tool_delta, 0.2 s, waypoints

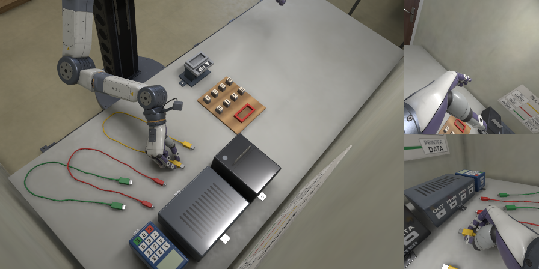R 34 963 444, 59 77 -26, -41 1 -91, 4, tips 15 32 125, 16 59 126, 6 44 74, -10 40 66, -22 39 59. L 267 601 835, 1 30 -95, -100 -5 -2, 96, tips 15 12 123, 21 -106 124, 4 -106 125, -13 -107 122, -28 -104 102. Camera 978, 11 86 50, 99 -13 0

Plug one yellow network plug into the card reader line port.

R503504494500500498496t501509497i501492497m500500495r500500495l501500496 L500500500
